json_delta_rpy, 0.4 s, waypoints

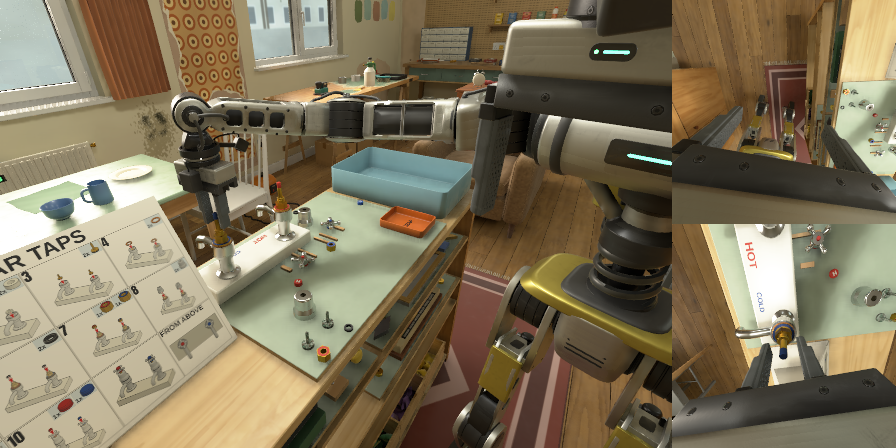R 461 -571 182, 0 0 -100, -35 94 0, 35. L 404 -1 390, 0 0 -100, 0 -100 0, 110. Base. Camera 649 60 513, -53 -68 -50, -78 63 -4

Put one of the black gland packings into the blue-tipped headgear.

{"right": {"position": {"x": -19.4, "y": 50.0, "z": 36.2}, "rotation": {"roll": 0.0, "pitch": -0.1, "yaw": 17.0}, "grip": 0.23}, "left": {"position": {"x": 0.0, "y": 0.1, "z": 0.0}}, "base": {"forward": 0.1, "left": 0.0, "turn_left": 0.0}}
